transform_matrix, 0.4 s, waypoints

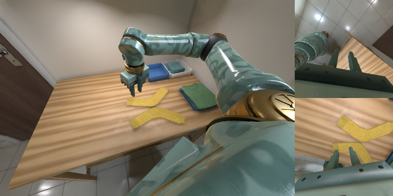R 445 -221 181, 7 1 -100, 9 -100 0, 32. L 439 343 191, 1 -1 -100, 100 1 1, 30. Base. Head -40 49. Camera 161 -50 509, 50 -42 -75, -64 -77 0
right matrix: 0.994 0.091 0.067 0.445 0.090 -0.996 0.010 -0.221 0.068 -0.003 -0.998 0.181; gripper: 0.032
left matrix: -0.005 1.000 0.011 0.439 1.000 0.005 -0.006 0.343 -0.006 0.011 -1.000 0.191; gripper: 0.030
base: 0.000 0.000 0.000
head: -0.698 0.851

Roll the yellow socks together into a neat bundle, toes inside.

right matrix: 0.790 0.612 0.022 0.468 0.612 -0.791 0.012 -0.222 0.025 0.004 -1.000 0.171
